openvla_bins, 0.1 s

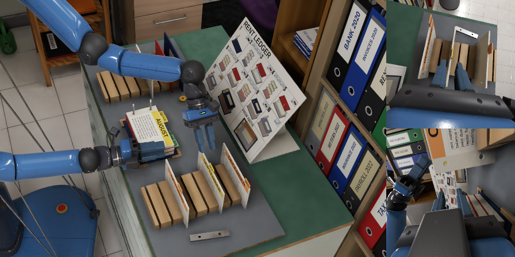R -101 65 1544, 97 -14 19, -5 66 75, 28. L 40 54 1471, 19 95 23, -93 25 -28, 22. Base. Camera 1309, 5 -66 -75

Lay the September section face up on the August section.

128 128 128 128 128 128 76 128 133 133 129 127 129 60 128 128 128
